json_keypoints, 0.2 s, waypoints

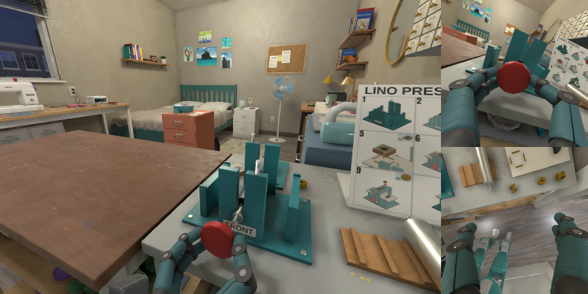R 367 -150 208, 33 6 -94, 20 -98 0, 126, tips 0 -75 146, 12 74 147, -12 74 147. L 315 219 53, 91 40 8, 35 -88 32, 48, tips 0 32 145, 12 -33 147, -12 -33 146. Base. Head 46 19. Camera 173 67 268, 66 68 -32, 72 -70 0
{"right": {"points": [326.7, -157.4, 320.6, 352.3, -78.1, 207.5, 381.4, -221.3, 208.1], "thumb": [0.0, -74.9, 145.6], "index": [11.5, 73.7, 146.7], "middle": [-11.5, 73.7, 146.7]}, "left": {"points": [205.4, 171.2, 42.6, 327.1, 188.6, 63.6, 303.1, 248.7, 41.6], "thumb": [0.0, 32.4, 144.9], "index": [11.5, -33.2, 146.6], "middle": [-11.5, -32.8, 146.5]}, "base": [0.0, 0.0, 0.000], "head": [0.800, 0.326]}

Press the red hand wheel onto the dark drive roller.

{"right": {"points": [325.5, -159.4, 320.5, 351.4, -78.7, 208.5, 381.6, -221.7, 207.8], "index": [11.5, 73.6, 146.8], "middle": [-11.5, 73.6, 146.8]}, "left": {"points": [205.0, 172.0, 42.5, 324.5, 194.7, 61.2, 305.8, 242.6, 44.0], "thumb": [0.0, -4.6, 129.9], "index": [11.5, -1.2, 135.6], "middle": [-11.5, -0.8, 135.5]}, "base": [0.5, -0.5, 0.000], "head": [0.798, 0.326]}
